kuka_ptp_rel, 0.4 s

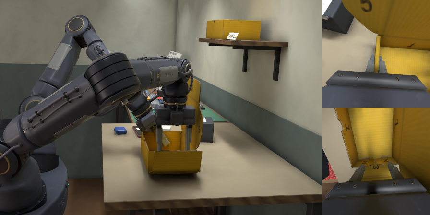R joints 15 49 63 86 -57 89 -35, 488 -83 78, 1 0 -100, 100 1 1, 69. L joints 11 26 33 120 -88 39 84, 498 134 35, 60 0 -80, 0 -100 0, 10. Torso joints 390. Base. Camera 287 -1144 404, 15 97 -19, 99 -14 3

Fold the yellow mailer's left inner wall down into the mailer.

R: GRIP(70.3)
L: PTP_REL {A1 -0.34, A2 0.95, A3 -0.94, A4 0.33, A5 -2.10, A6 -0.21, A7 1.75}
L: GRIP(7.3)
